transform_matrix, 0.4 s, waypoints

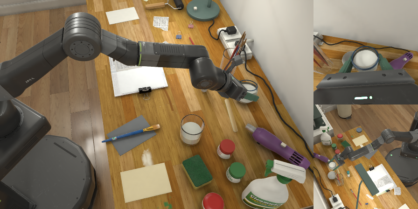R 591 -747 111, 55 -61 -57, -60 -76 24, 71. Camera -77 -783 871, 48 30 -82, 53 -85 0
matrix: 0.582 -0.599 0.550 0.591 -0.206 -0.763 -0.613 -0.747 0.786 0.244 -0.568 0.111; gripper: 0.071

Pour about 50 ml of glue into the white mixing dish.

matrix: 0.719 -0.413 0.560 0.606 0.025 -0.789 -0.614 -0.763 0.695 0.455 -0.557 0.102; gripper: 0.061
